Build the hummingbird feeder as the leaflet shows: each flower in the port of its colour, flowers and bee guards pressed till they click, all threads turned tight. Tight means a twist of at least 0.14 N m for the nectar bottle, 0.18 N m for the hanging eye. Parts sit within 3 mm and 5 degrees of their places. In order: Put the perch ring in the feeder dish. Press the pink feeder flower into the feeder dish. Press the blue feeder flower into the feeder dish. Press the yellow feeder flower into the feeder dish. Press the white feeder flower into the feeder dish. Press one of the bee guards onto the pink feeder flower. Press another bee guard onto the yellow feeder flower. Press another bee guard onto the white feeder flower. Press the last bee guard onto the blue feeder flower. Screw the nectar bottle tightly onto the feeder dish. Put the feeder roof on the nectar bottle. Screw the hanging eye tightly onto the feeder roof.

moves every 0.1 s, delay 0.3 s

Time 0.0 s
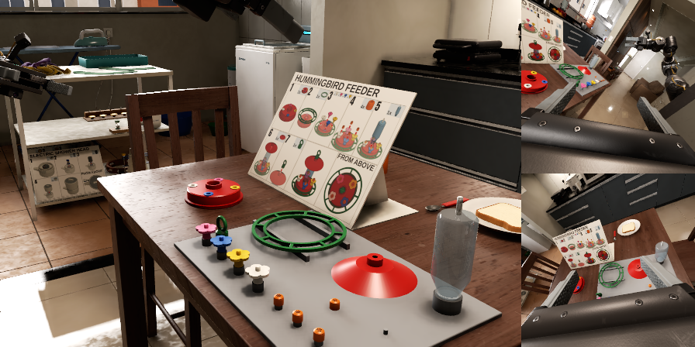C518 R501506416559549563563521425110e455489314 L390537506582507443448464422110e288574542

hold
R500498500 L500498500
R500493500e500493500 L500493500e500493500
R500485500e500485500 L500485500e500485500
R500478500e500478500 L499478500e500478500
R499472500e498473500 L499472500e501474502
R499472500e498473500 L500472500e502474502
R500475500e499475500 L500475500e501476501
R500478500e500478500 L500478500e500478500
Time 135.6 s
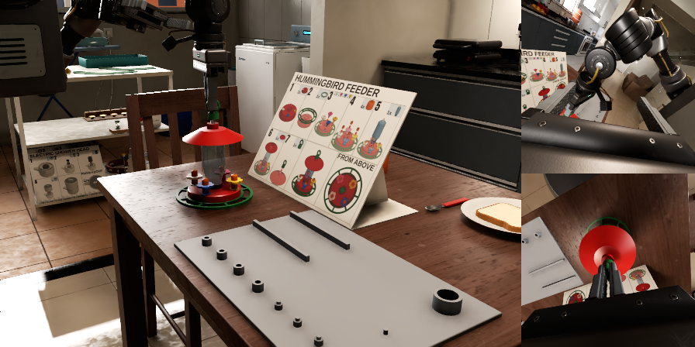C518 R472554527501600500463500593007e493458476 L448505538570507429436464432110e354541590

R499508499
R499509499
hold
hold
R500503498
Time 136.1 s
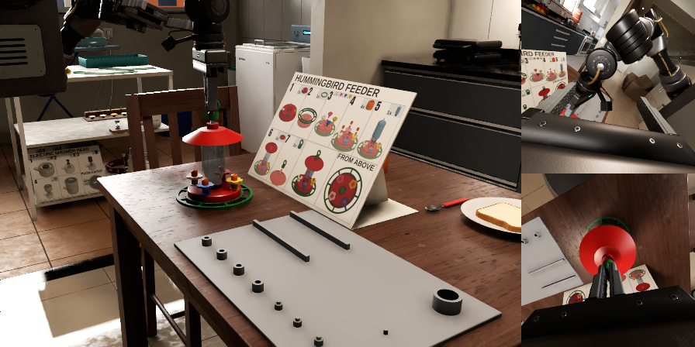C518 R472554527501600501464500593007e493458476 L448505538570507429436464432110e354541590

R499499497
R499500497
R500503498
R500506498
R500508499
R500509499
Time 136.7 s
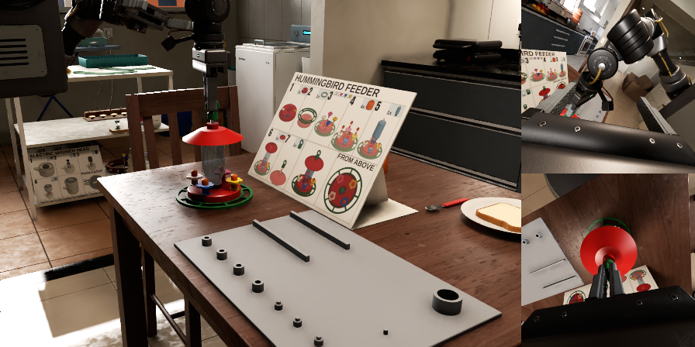C518 R472554527500600500463500593007e494458475 L449505538570507429436464432110e354541590

hold
hold
hold
R501503499500524500500
R501503499500548500500
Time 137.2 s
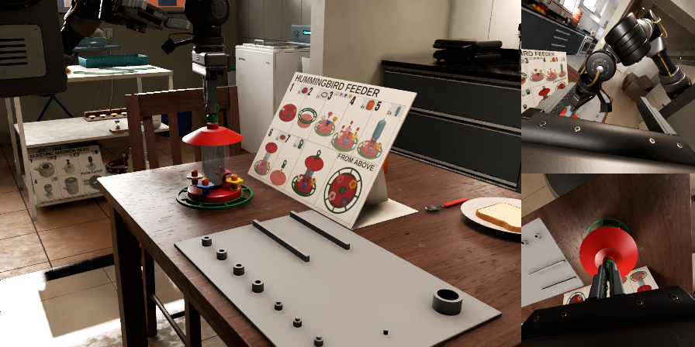C518 R472556527500600500463500593007e494459476 L448505538570507429436464432110e354541590

R501503499500562500500
R501503499500564500500
R500503499500565500500e503510500
R500503499500565500500e501504500
R500503499500565500500e499500501
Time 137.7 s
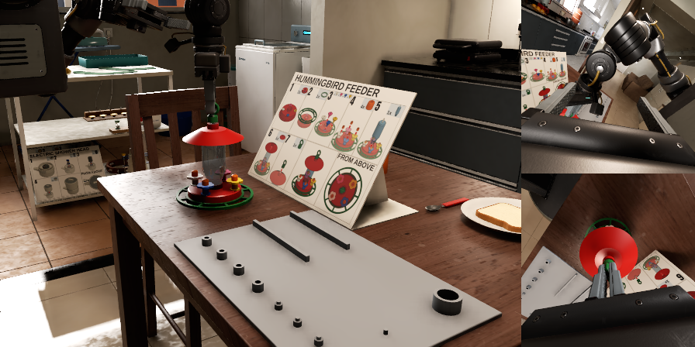C518 R472556527500600500524499597007e496464475 L448505538570507429436464432110e354541590

R499503499500565501500e500500500
R499503500500565500500
R499503500500565500500e499500501
R499503500500564500500
R500503500500565500500e499500501
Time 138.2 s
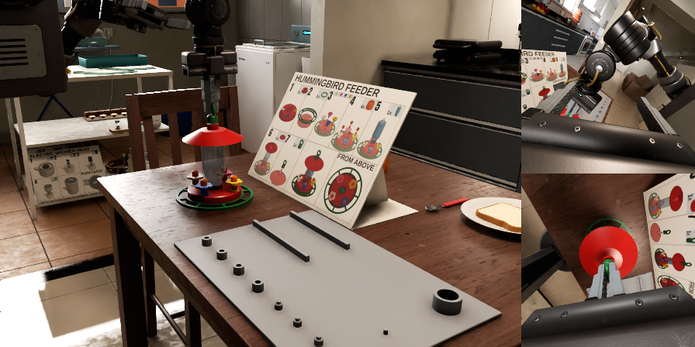C518 R472556526500600500597500522007e496465475 L448505538570507429436464432110e354541590

R499503500500564501500
R500503500500564500500e500500500
R499503500500565500500e500501500
R500503500500565500500e498496501
R500503501500565500500
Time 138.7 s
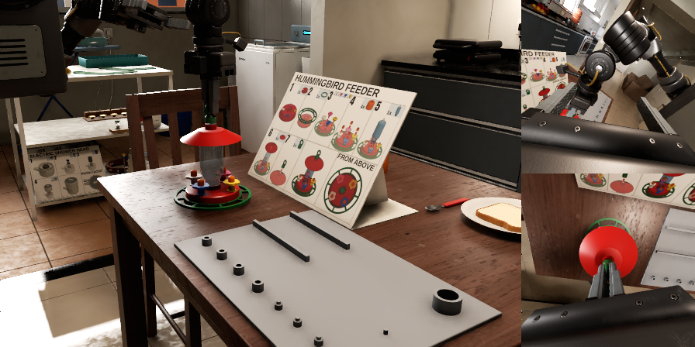C518 R472556526500600500556500417007e497465475 L448505538570507429436464432110e354541590

R499503502500565500500e500502501
R500503501500564500500e500503501
R500503501500565500500e500501500
R501503501500566500500e500501500
R501503501500565500500e500501500
